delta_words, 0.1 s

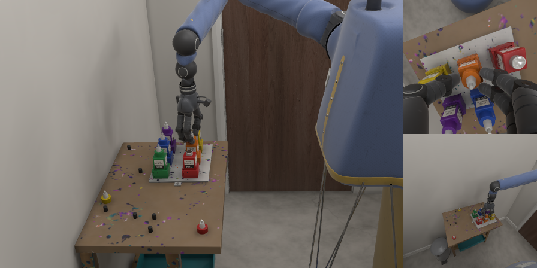R -87 822 1577, 0 100 0, -46 0 -89, 33, tips 0 -28 176, 15 27 178, -15 27 178. Base. Camera 946, -3 46 89, 100 6 0

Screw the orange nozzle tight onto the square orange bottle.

R left 1 away 1 ccw 24 open 2t500499500i500501500m500500500 B500500500
